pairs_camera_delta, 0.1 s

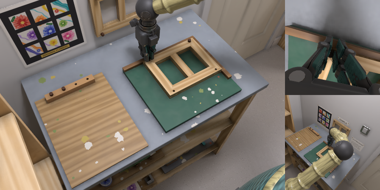R 19 -168 1097, 0 55 84, 86 -43 28, 12. Base. Camera 890, 0 -55 -84

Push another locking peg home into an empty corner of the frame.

position x=+1 y=+1 z=+1 rotation rx=+0.1 ry=+0.0 rz=+0.0 grip=+18 | base forward=+0 left=+0 turn_left=+0.0
